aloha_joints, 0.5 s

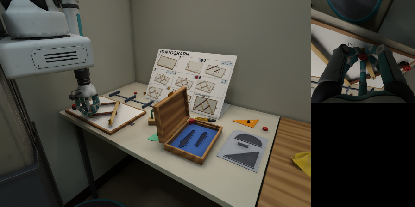R joints -64 56 130 -1 -7 -11, 193 280 834, 0 0 -100, 24 97 0, 28, tips 0 -22 147, 21 -7 147, 13 18 146, -13 18 146, -21 -7 146. Torso joints 863. Base. Camera 35 -615 1266, 48 76 -43, 84 -54 -2
[-1.123, 0.985, 2.271, -0.010, -0.114, -0.191, 0.17, 0.000, -0.022, 0.147, 0.021, -0.007, 0.147, 0.013, 0.018, 0.146, -0.013, 0.018, 0.146, -0.021, -0.007, 0.146, 0.863, 0.000, 0.000, 0.000]

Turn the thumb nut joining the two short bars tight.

[-1.123, 0.982, 2.273, 0.010, -0.112, -1.266, 0.17, 0.000, -0.021, 0.146, 0.021, -0.007, 0.146, 0.012, 0.017, 0.146, -0.013, 0.017, 0.146, -0.021, -0.007, 0.146, 0.863, 0.000, 0.000, 0.000]
